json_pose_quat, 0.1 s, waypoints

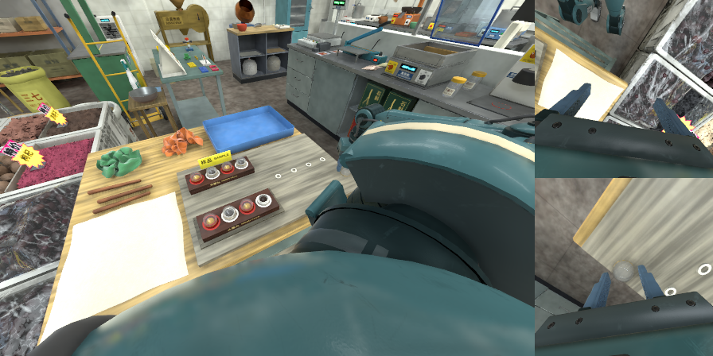R 194 -618 44, -1 0 -100, 80 60 -1, 49. L 337 245 245, 0 0 -100, 0 100 0, 110. Base. Head -47 47. Camera 84 -59 510, 46 -50 -73, -73 -68 0
{"right": {"position": [0.194, -0.618, 0.044], "rotation": [0.004, -0.448, -0.894, 0.004], "gripper": 0.049}, "left": {"position": [0.337, 0.245, 0.245], "rotation": [0.000, 0.000, 1.000, 0.000], "gripper": 0.110}, "base": [0.000, 0.000, 0.000], "head": [-0.822, 0.821]}

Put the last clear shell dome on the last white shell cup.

{"right": {"position": [0.193, -0.618, 0.039], "rotation": [0.002, -0.448, -0.894, 0.003]}, "left": {"position": [0.337, 0.246, 0.245]}, "base": [0.000, 0.000, 0.001]}
